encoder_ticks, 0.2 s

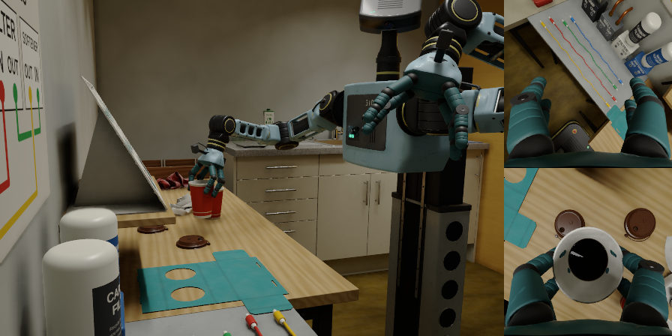R joints 27 64 -26 111 69 -78 91, 501 -307 145, 34 19 -92, 48 -88 -1, 61, tips 19 -38 131, 19 39 131, -19 36 131, -19 -36 131. L joints 89 121 -55 135 -91 87 -21, 334 477 374, 52 29 -80, 74 -63 25, 112, tips 19 66 131, 19 -66 131, -19 -66 131, -19 66 131. Torso joints 675. Base. Camera 751 1012 415, -30 -94 -15, -95 30 1
2355,2778,1756,3305,2837,1160,3087,61,19,-38,131,19,39,131,-19,36,131,-19,-36,131,3055,3424,1427,3587,1016,3040,1811,112,19,66,131,19,-66,131,-19,-66,131,-19,66,131,675,0,0,2048

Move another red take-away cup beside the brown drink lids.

2387,2717,1725,3209,2748,1169,3156,46,19,-34,130,19,32,131,-19,29,130,-19,-32,130,3055,3424,1427,3587,1017,3040,1811,112,19,66,131,19,-66,131,-19,-66,131,-19,66,131,675,0,0,2048
